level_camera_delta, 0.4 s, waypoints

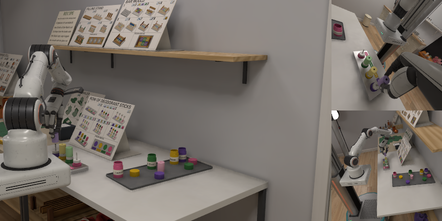R -540 489 1936, 0 100 -4, -19 -4 -98, 14, tips 21 42 176, 22 90 178, 9 64 88, -15 60 80, -31 59 73. Base. Camera 626, 0 19 98, 100 -1 0

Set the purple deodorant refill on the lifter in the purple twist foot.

R501506501501500501486t501509498i501491498m500500500r500500500l501499500 B500500500
